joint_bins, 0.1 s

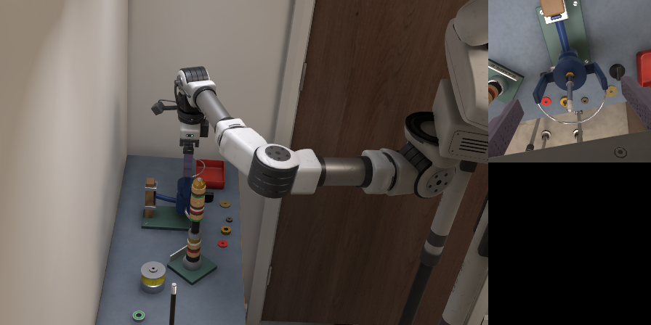R joints -31 95 87 89 85 93 112, 787 -127 203, 0 0 -100, 18 -98 0, 108. Torso joints 652. Camera 544 1287 1189, 6 -82 -56, -98 -14 10

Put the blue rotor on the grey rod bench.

128 126 130 129 130 126 127 250 128
